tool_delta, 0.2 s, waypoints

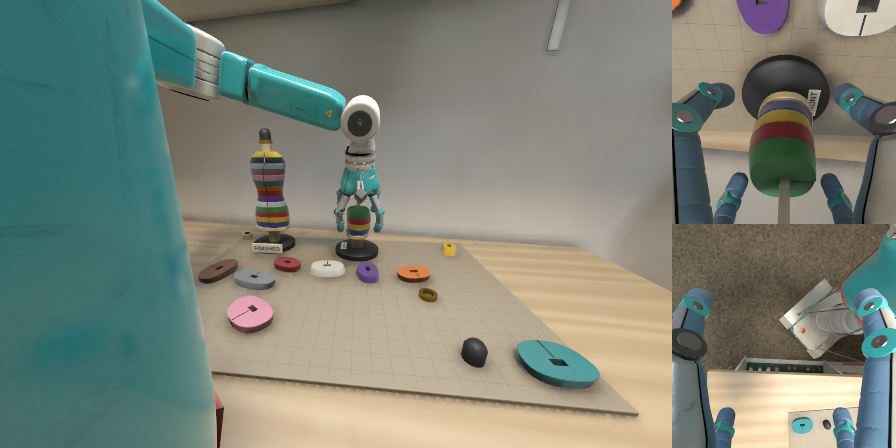R 319 -178 -143, -12 94 -33, -63 19 75, 126, tips 0 -73 123, 72 0 123, 0 72 123, -72 0 123. L 53 150 508, 4 95 32, -74 24 -62, 96, tips 0 56 123, 56 0 123, 0 -54 123, -55 0 123. Base. Head 56 18. Camera 260, 0 31 95, 100 0 0

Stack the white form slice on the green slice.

R500500500r500500500 L500500500500500500502t500500500i500500500m500498499r499500500 B500500500 E499500
